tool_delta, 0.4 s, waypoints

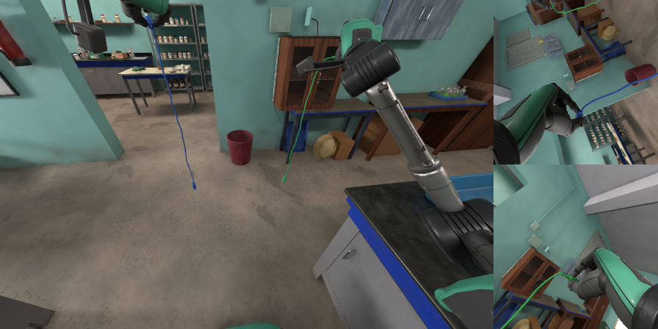R 249 53 522, 28 47 84, 9 -88 46, 0, tips 16 36 124, 17 58 125, 7 45 63, -11 43 56, -22 42 51. L -207 -13 466, -44 34 83, -88 0 -47, 1, tips 15 -35 124, 16 -58 125, 7 -45 64, -10 -42 57, -22 -42 52. Base. Head -8 38. Camera 558, 0 63 77, 100 0 0

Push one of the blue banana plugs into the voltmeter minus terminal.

R499500499500500500501t501515495i502485494m500500500r500500500l501499501 L500500498500500500499t501493498i501507498m500500499r500500500l501500500 B502500500
